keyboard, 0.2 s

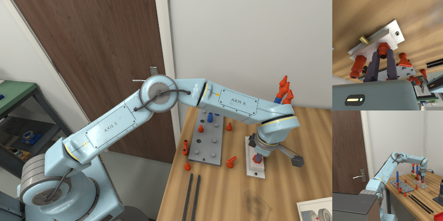R 259 563 313, -1 100 -1, -58 -1 -81, 18. Camera 633, -8 69 72, 99 12 0

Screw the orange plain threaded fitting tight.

> a2 w3 e21 x18
